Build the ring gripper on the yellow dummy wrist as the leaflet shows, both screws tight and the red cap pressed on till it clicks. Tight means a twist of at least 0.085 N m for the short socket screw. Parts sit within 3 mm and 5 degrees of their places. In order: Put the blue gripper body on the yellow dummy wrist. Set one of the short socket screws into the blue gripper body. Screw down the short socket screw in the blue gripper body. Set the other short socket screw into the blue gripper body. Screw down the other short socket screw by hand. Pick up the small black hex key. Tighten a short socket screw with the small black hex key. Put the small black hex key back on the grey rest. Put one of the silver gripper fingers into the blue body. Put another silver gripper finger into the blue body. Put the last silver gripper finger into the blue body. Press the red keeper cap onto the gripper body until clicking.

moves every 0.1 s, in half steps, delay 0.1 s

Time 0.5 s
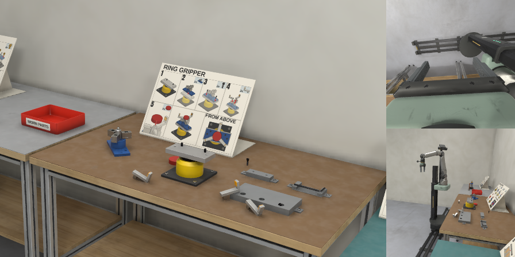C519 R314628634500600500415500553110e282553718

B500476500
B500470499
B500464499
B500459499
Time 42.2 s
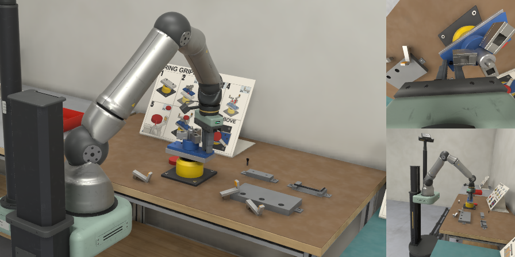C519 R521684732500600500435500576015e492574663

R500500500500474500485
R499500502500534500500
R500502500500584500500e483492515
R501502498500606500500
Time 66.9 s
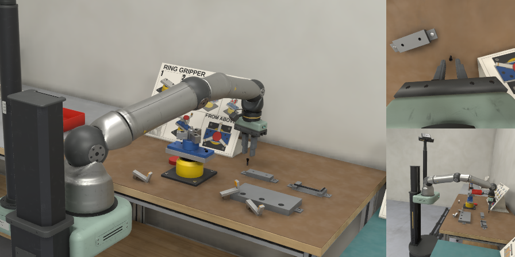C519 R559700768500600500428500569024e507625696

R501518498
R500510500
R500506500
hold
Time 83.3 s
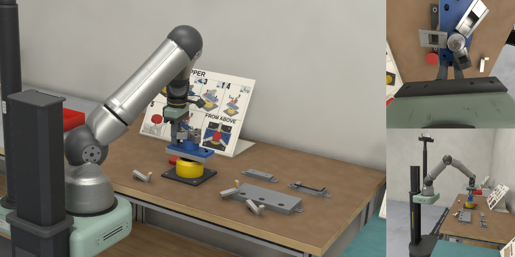C519 R494684749500600499460499408009e498582670

R500500500501606498500
R502500501501610498500
R502500501500608500500e469482513
R502500501500608500500
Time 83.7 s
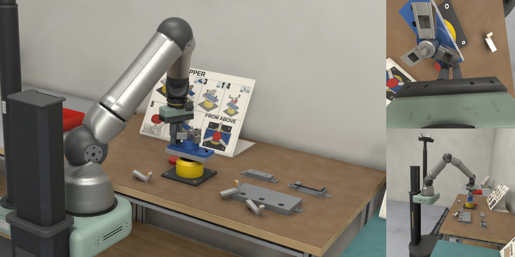C519 R494684749500600500411500455008e491578672

R502500501500610500500
R503500503500602500500
R503500503500570500500
R503500503500526497510
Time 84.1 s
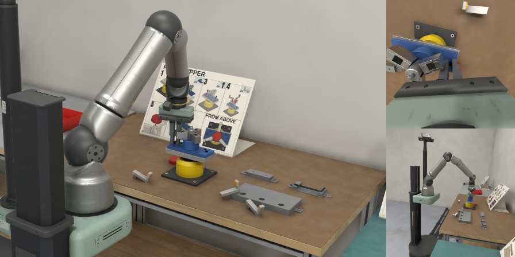C519 R494684748499600500406499533008e484574675

R503500503501466498507e515506494
R502502501500416500500
R503500497500394500500
R500500503500390500500
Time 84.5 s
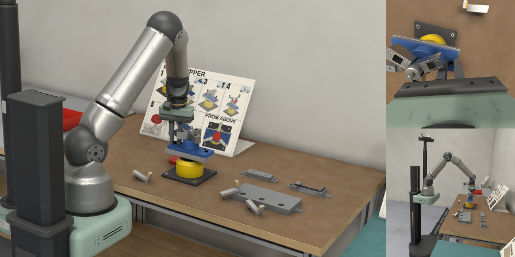C519 R494684748500600500400500505015e488576673

R499502502500392500500e540522486
R500500500502392501500
R501500498500392500500
R500500500500398500500
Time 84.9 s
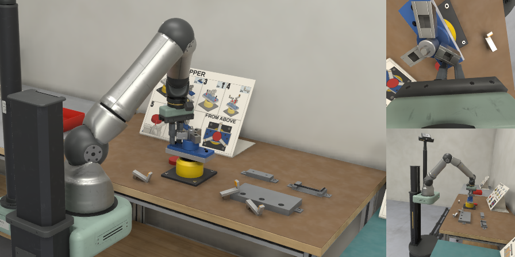C519 R494684749500600500429500429015e496580670

R499502502500430500500
R500500500500474500485
R499500502500534500500
R500500500500584500500e475484508
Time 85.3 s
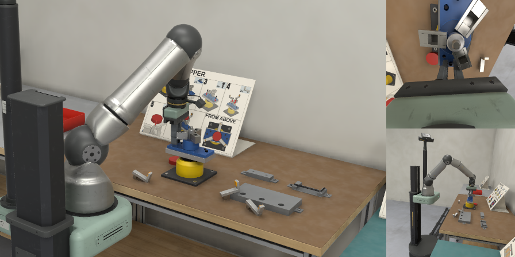C519 R494684749500600500463500407009e498582669

R500500500500604500500
R502500501500608500500
R502500501500610500500
R502500501500610500500e467482515
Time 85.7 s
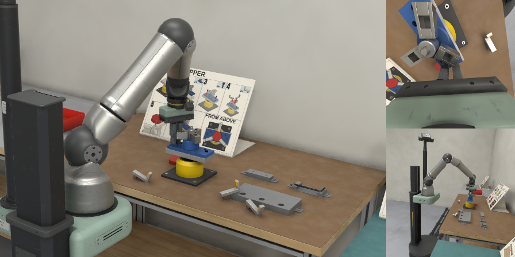C519 R494684748500600500411500454009e492578672

R503500503500608500500
R503500503498602499500
R503500503500570497500
R503500503501526498510
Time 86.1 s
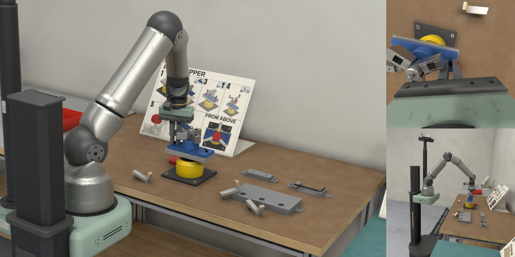C519 R494684748499600499408500539009e483574675

R503500503501468498506
R503500503500416500500e531514487
R501500498500394500500
R501500498500392500500
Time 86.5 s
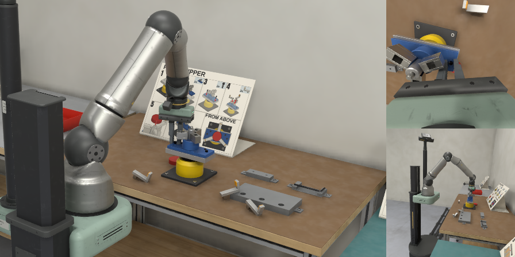C519 R494684749500600500401500515015e486575674

R497500500500392500500
R500502500502392501500e540522486
R503500500500392500500
R500500500500398500500
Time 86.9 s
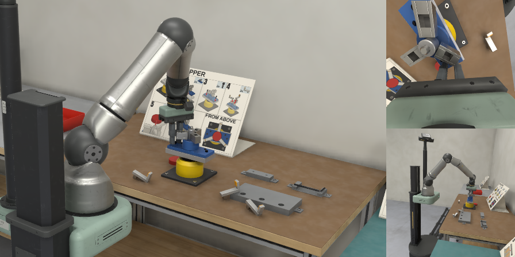C519 R494684749500600500422500437015e494579671

R497500503502430501500
R500500500500474500485
R500500500500534500500e493496502
R500502500500584500500
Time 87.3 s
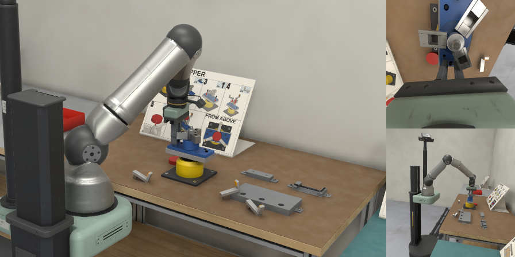C519 R494684749500600500463500407009e498582669

R500502500500604500500
R502502501500608500500
R502502501500610500500e466482514
R502502501498610499500
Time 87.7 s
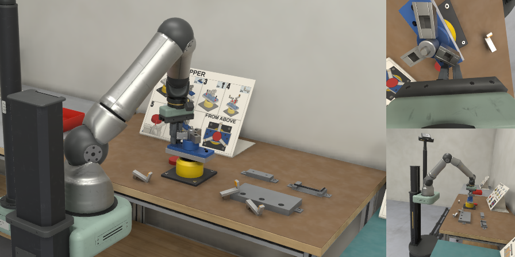C519 R494684748500600500407500463009e490577672

R502502501498610499500
R503502503500602500500
R503502503501570498500
R503502503501528498510
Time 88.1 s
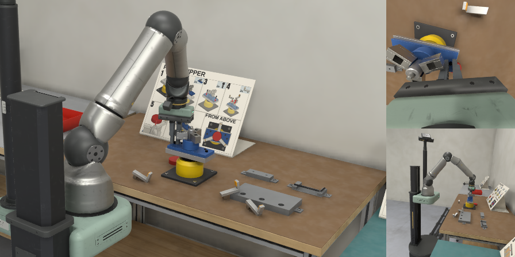C519 R494684748499600500406499533009e484574675

R503502503500468500506e518506494
R504502501500416500500
R503500500501394498500
R500498503503390500500
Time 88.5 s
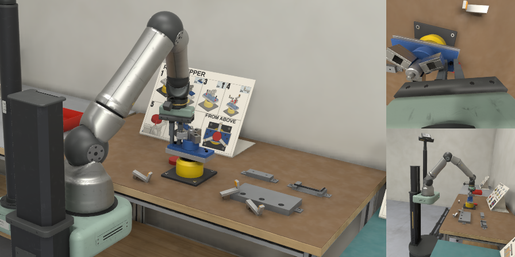C519 R494684748500600500400500506015e488576673

R499500502500390500500e538522485
R500500500500392500500
R500500500500392500500
R500500500500398500500
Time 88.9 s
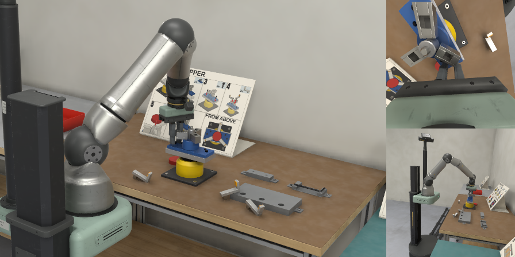C519 R494684749500600500422500437015e494579671

R500502500500430500500
R500502500500474500485
R500500500500534500500
R498500499500584500500e477482507
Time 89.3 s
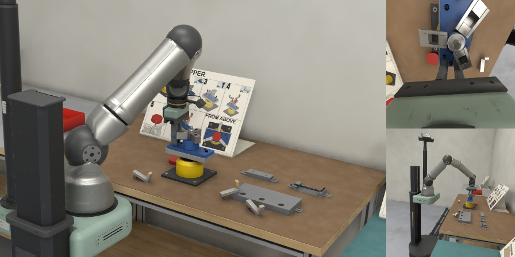C519 R494684749500600500460500408009e497582670

R500500500500606500500
R502500501500608500500
R502500501500608500500
R502500501500608500500
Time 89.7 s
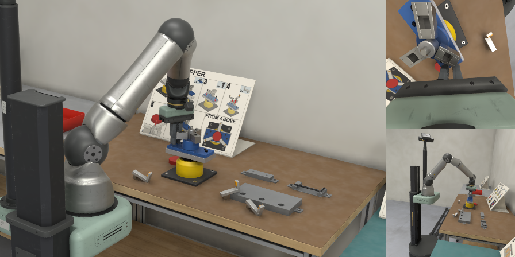C519 R494684748499600500407499464009e490577672

R503500503498610499500e467484515
R503500503498604499500
R503500503501570498500
R503500503501534498500
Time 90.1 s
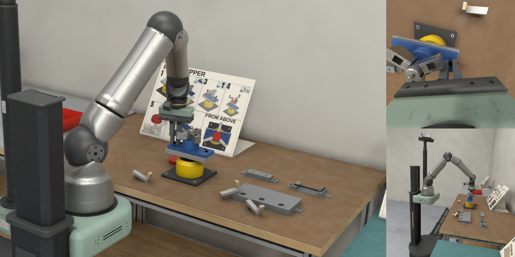C519 R494684748499600499406499533009e484574675

R503500503501512498500
hold
hold
R500500500500500500500
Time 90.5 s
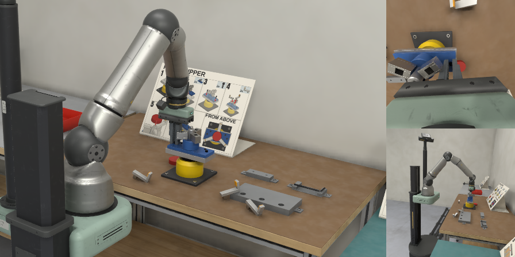C519 R494684748500600500412500548009e483574675

hold
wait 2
R502500501500452500510
R503500503501406498506
R504500501501392498500
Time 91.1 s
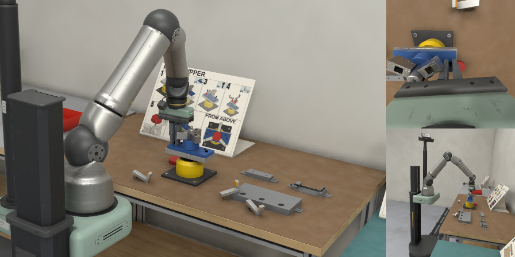C519 R494684749500600500403500525016e485575674

R501500498500392500500
R500500500500392500500e541522484
R500500500500390500500
R500500500500392500500
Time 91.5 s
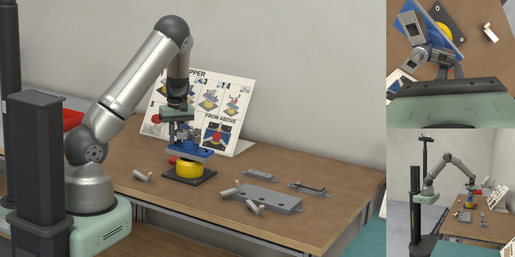C519 R494684749500600500411500455015e491578672

R500500500500398500500
R500500500500430500500
R500500500500474500485
R499500502500534500500
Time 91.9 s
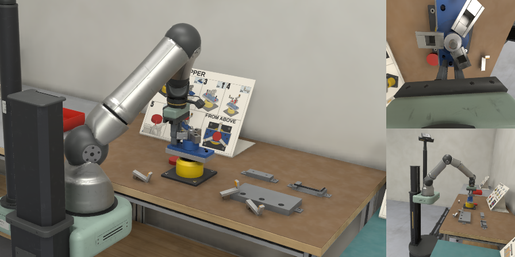C519 R494684749500600500463500407015e498582669

R500500500500584500500e477484510
R500500500500606500500
R502500501500610500500
R502500501500608500500
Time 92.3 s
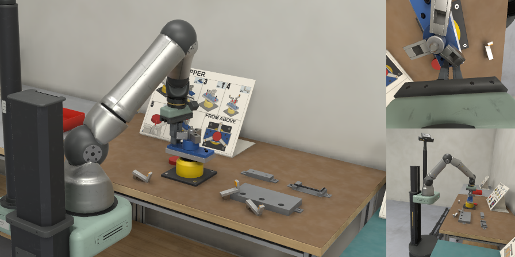C519 R494684749500600500416500446009e491578672

R502500501500608500500
R502500501498610499500e467486515
R503500503498602499500
R503500503501570498500
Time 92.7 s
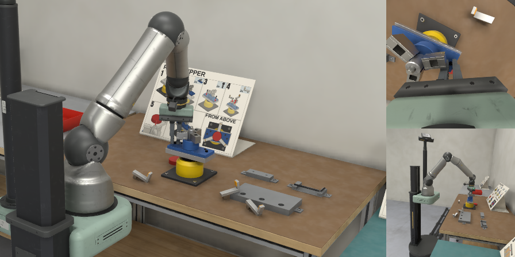C519 R494684748500600500401500515009e486575674

R503500503501526498510
R503500503500466500506
R502502501500416500500
R501500498501396498500
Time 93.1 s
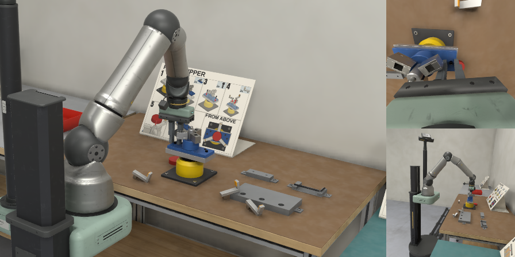C519 R494684749500600500403500525015e485575674

R500500503503390500500e539518483
R500502500500390500500
R501500498500392500500
R499500502500392500500
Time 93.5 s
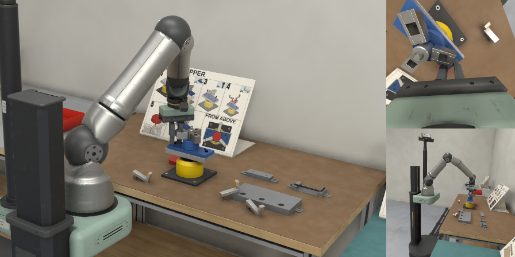C519 R494684749500600500411500454015e492578672

R500500500500398500500e537526486
R500500500500430500500
R500500500500474500485
R500500500500534500500
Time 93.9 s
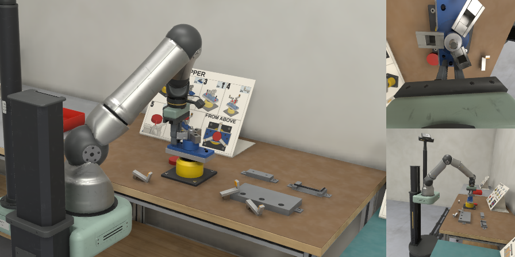C519 R494684749500600500464500407012e499583669

R500500500500584500500
R500500500500606500500
R502500501500610500500e466478514
R502500501500610500500
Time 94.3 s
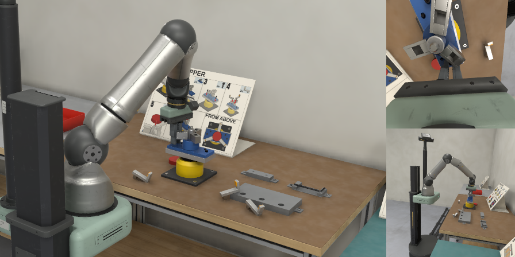C519 R494684749500600500416500445008e492578672

R502500501498608499500
R502500501498608499500
R503500503500602500500e470488512
R503500503501570498500
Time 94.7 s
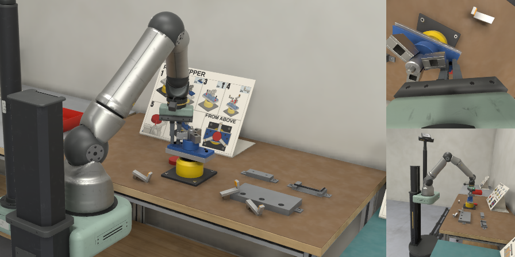C519 R494684748500600500401500515008e485575674

R503500503501526498510
R503500503501466498507
R503500503501416498500
R501500498500394500500e537516486
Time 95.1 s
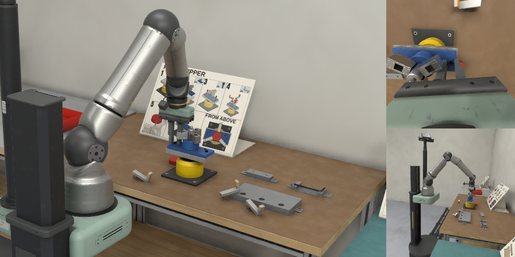C519 R494684749500600500403500525015e485575674

R500500503500390500500
R502502501500392500500
R498500499500392500500e538522485
R500500500500392500500
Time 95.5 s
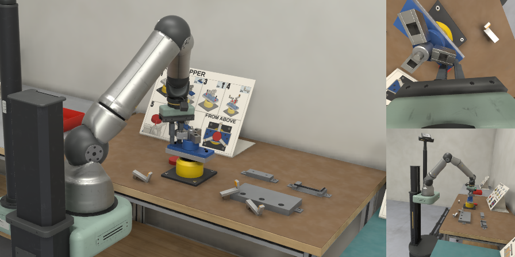C519 R494684749500600500416500446015e494579671

R500500500500398500500
R500500500500430500500
R500500500500474500485
R500500500500534500500
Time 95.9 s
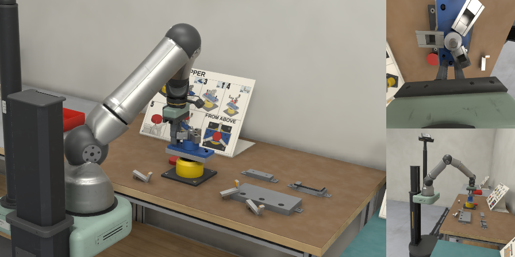C519 R494684749500600500463500407015e498582669

R500500500500584500500e475482508
R500500500500606500500
R500500503500610500500
R500500503501608498500
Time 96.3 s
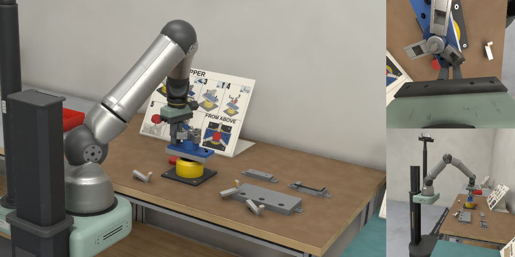C519 R494684748500600500416500446009e491578672

R500500503501608498500e467484512
R503502503500608500500
R503500503500602500500
R503500503501570498500
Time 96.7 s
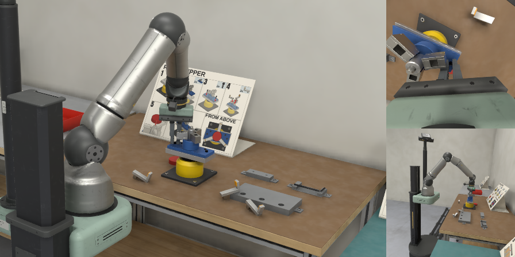C519 R494684748499600500401499514009e486575674

R503500503501528498510
R503500503501468498506
R503500503500416500500
R501500498500394500500
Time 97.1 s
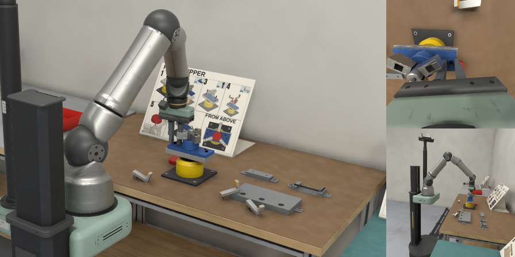C519 R494684749500600500403500526015e485575674

R500500500501390498500e538518485
R500502500500392500500
R500502500500392500500
R500500500500392500500
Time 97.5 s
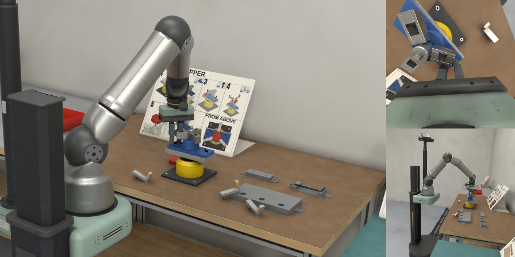C519 R494684749500600500416500446015e494579671

R500498500500398500500
R502500501500430500500e527518489
R500500500500474500485
R498502499500534500500
